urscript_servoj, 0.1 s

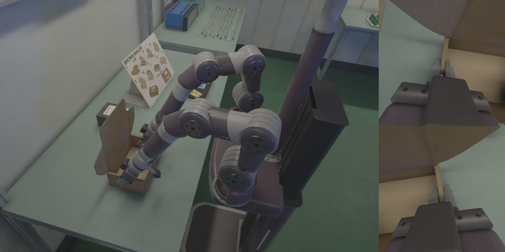R joints -23 10 75 70 -102 15 119, 487 -68 825, 53 -6 -85, 3 -100 8, 16. L joints -8 -8 92 67 -107 9 112, 478 164 839, 53 7 -84, 1 -100 -8, 14. Torso joints 685. Base. Camera 129 670 1679, 14 -72 -68, -97 -24 6
servoj([-0.4074, 0.1718, 1.3069, 1.2196, -1.7821, 0.2701, 2.0765]) # right
rq_move(212) # right
servoj([-0.1399, -0.1481, 1.6113, 1.1697, -1.8605, 0.1555, 1.9523]) # left
rq_move(217) # left
set_torso([0.685])
set_base([0.000, 0.000, 0.0000])

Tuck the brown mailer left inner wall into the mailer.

servoj([-0.4144, 0.1944, 1.2962, 1.2163, -1.7745, 0.2870, 2.0682]) # right
rq_move(222) # right
servoj([-0.1498, -0.1086, 1.6042, 1.1602, -1.9144, 0.1853, 2.0043]) # left
rq_move(176) # left
set_torso([0.687])
set_base([0.000, 0.000, -0.0001])
